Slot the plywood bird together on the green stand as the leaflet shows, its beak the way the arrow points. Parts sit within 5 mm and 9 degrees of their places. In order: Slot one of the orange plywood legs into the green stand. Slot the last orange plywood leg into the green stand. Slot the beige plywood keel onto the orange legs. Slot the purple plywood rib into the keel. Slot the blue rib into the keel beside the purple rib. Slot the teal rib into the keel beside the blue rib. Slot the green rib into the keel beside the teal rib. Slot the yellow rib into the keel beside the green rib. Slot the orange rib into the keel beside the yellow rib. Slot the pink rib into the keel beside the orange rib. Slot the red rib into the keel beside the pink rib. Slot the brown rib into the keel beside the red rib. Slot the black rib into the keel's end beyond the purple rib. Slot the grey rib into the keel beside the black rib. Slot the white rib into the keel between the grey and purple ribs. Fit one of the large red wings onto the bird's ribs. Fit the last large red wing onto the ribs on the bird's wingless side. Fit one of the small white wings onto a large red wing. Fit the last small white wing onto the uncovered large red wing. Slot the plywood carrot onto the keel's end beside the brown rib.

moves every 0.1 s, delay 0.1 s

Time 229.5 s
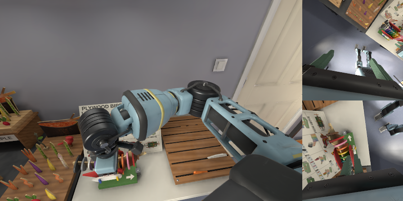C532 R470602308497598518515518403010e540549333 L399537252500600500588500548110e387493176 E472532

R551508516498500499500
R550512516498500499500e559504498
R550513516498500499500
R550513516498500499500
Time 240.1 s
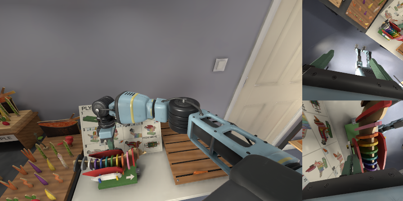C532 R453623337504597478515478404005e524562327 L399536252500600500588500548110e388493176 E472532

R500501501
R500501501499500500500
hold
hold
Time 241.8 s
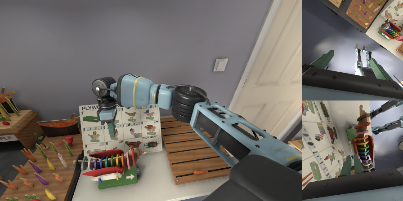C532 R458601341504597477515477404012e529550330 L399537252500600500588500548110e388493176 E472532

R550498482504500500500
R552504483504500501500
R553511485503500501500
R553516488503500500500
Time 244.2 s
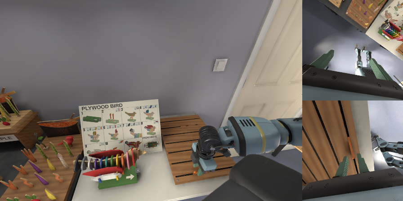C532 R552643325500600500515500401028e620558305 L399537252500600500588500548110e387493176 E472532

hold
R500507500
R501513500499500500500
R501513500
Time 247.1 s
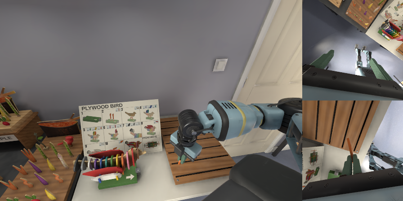C532 R529623324500600500568500426005e605556319 L399537252500600500588501548110e387493176 E472532

R475483500500482500500
R475483500500481500500
R474483500500481500500
R474483500500482500500e474491512
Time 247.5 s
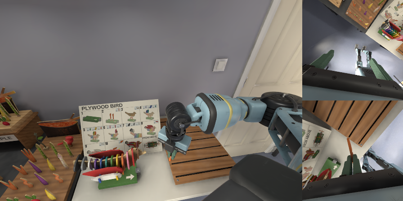C532 R518616324500600500585499448005e595555326 L399537252500600500588501548110e387493176 E472532

R474483500500482500500e474490511
R475483500500481500500e474491510
R475484500500481500500
R474484500501482500500
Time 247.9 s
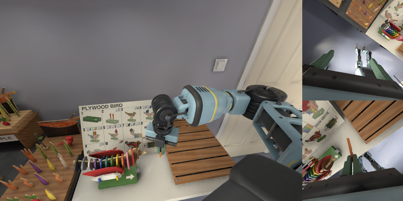C532 R507608324501600500597499474005e583551330 L399537252500600500588501548110e387493176 E472532

R474485500501482501500
R476488500500483501500
R479491500500485500500
R484498500500488500500
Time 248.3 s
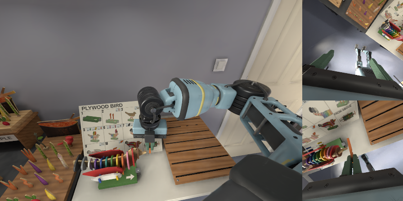C532 R496602324500600500600500501005e573549333 L399537252500600500588500548110e388493176 E472532

R488504500500491500500
R494508500500495500500
R498509500
R500508500
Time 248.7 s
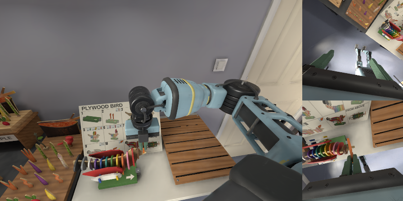C532 R491602324500600500599500515005e567549334 L399537252500600500588500548110e388493176 E472532

R500506500
hold
R500501500
R500501500
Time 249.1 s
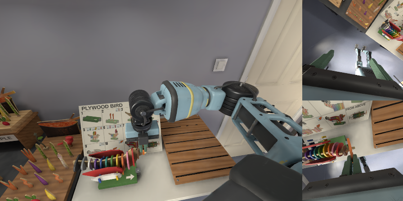C532 R491605324500600500599500515005e567550334 L399537252500600500588500548110e387493176 E472532

hold
R500500500
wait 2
R500505500
R500510500499500500500
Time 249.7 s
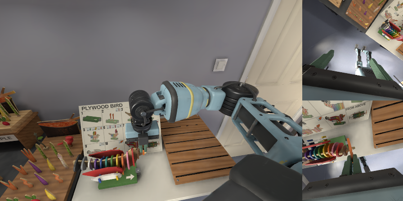C532 R491605324500600500599500515005e567551334 L399537252500600500588500548110e387493176 E472532

R500512500
R500511501
R500510500
R500509500
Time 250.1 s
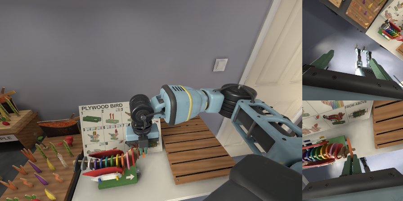C532 R491610324500600500599500515005e567553334 L399537252500600500588500548110e387493176 E472532

R500507500
R500505500
R500503500
R500502500501500500500
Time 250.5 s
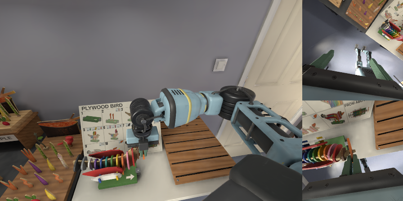C532 R491613324500600500599500515005e567555334 L399537252500600500588500548110e387493176 E472532

hold
hold
hold
R500500500500500500510
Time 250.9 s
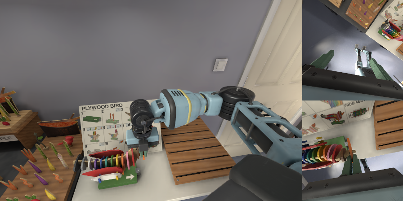C532 R491613324500600500599500515005e567555334 L399537252500600500588500548110e387493176 E472532

R500500500500500500505
hold
hold
R500495500
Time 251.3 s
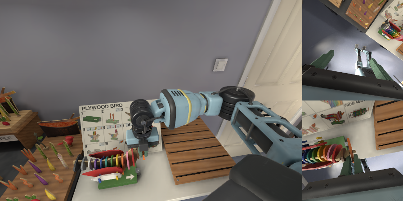C532 R491613324500600500599500515010e567555334 L399537252500600500588500548110e387493176 E472532

R500486500
R500476500e500485500
R499471500
R495467501
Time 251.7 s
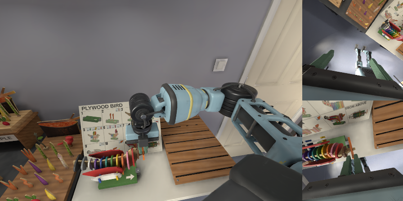C532 R490606325500600501599500515010e567552334 L399537252500600500588500548110e387493176 E472532

R487464503
R479467505
R472476506
R469485507499500500540
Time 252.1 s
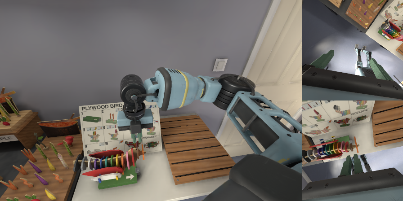C532 R484592326500600500599500515010e561545334 L399537252500600500588501548110e387493176 E472532

R469489508500500500540
R469492508500499500540
R469493507500500500540
R473494506500500500540
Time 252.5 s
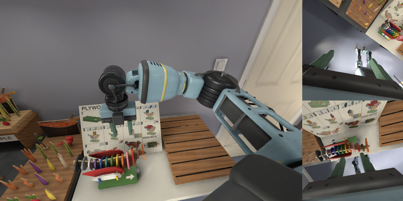C532 R470587330500600500599500516052e548542334 L399537252500600500588501548110e387493176 E472532

R480495505501500500540
R487496504501500500536
R492497502
R496499501
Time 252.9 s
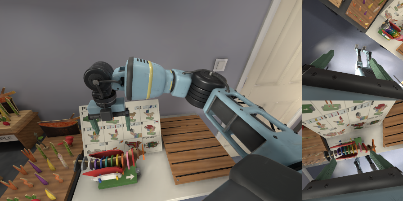C532 R462585331501600500599499515109e538541332 L399537252500600500588501548110e387493176 E472532

R498500501
hold
hold
hold
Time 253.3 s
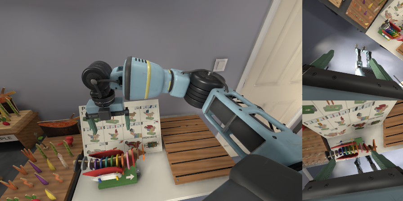C532 R461585332500600500599500515110e537540332 L399537252500600500588500548110e387493176 E472532

hold
hold
hold
hold
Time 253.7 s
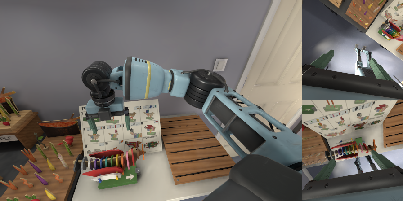C532 R461585332500600500599500515110e537540332 L399537252500600500588500548110e387493176 E472532

hold
hold
hold
hold
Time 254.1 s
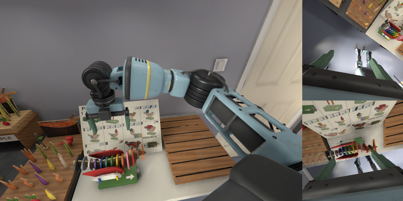C532 R461585332500600500599500515110e537540332 L399537252500600500588500548110e387493176 E472532

done
